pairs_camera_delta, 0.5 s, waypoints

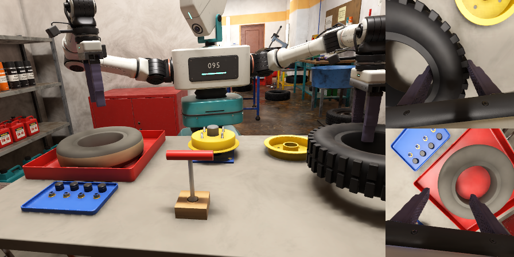R -288 -85 756, 6 96 29, -51 -22 83, 88. L 455 10 675, 6 95 29, 25 -30 92, 73. Base. Camera 1197, -6 -96 -29

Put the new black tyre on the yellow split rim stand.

R: position x=-1 y=-1 z=+2 rotation rx=-0.2 ry=+0.0 rz=-0.1 | L: position x=-11 y=-34 z=-4 rotation rx=-3.8 ry=+2.1 rz=+2.1 grip=-14 | base forward=+0 left=+0 turn_left=+0.0
